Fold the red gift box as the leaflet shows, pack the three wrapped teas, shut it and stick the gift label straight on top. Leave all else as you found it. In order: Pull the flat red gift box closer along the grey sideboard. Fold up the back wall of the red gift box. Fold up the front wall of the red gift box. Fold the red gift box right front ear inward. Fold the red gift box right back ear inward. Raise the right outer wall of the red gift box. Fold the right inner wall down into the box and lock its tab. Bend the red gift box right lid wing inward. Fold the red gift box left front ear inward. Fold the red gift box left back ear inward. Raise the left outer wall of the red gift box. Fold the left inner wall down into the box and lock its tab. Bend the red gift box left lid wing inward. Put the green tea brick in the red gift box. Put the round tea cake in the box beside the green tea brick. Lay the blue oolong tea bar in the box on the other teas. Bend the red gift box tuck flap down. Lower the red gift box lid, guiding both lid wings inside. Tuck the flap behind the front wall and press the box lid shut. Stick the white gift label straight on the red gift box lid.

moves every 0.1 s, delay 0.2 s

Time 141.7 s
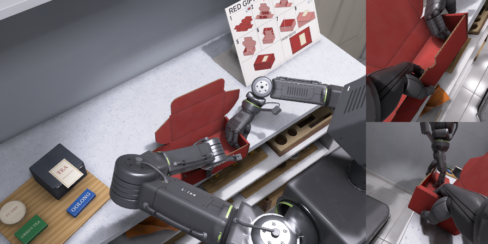C552 R552790453505595468416487447008t510529604i517548603m503551603r490548601l476553592e636743460 L524790426506597477526476407034t516465603i517420605m503418604r490418602l477419590e479704370

R500519500t503509498
hold
Rt502509498i500501500m500501500
R501519500t502509498i500501500 Li501500500
Rt502508497
Rl501500500
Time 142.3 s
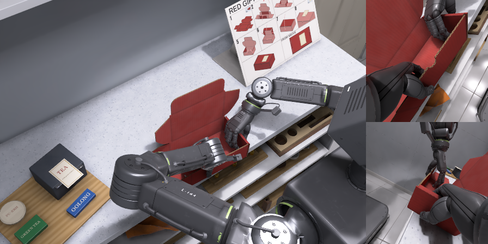C552 R552790453504595469416486447012t512527604i517551604m503554604r490550602l476553592e636743460 L524790425506597477526476407034t517465603i517419605m503417604r490418602l477419590e479704370

Rt502508498 Li501499500
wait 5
Ri500501500r500501500
hold
hold
hold
Rr500499500
hold
hold
hold
Rr500501500
hold
hold
hold
Rr500499500
hold
hold
hold
Rr500501500
hold
hold
hold
Rr500499500
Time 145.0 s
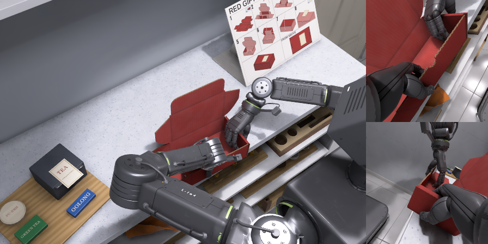C552 R552790453504595469416486447013t512527604i518552604m503554604r490550602l476552592e637743460 L524790425506597477526476407034t517465603i517419605m503417604r490418602l477419590e479704370

hold
hold
hold
Rr500501500
hold
hold
hold
Rr500499500
hold
hold
hold
Rr500501500
hold
hold
hold
Rr500499500
hold
hold
hold
Rr500501500
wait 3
Rr500499500
hold
hold
R501513499499504496500t502511497i500498500
R501507499506507498500t503522492i500492498m500497499
R501501498513509501500t505532484i499486495m500493498r500499499
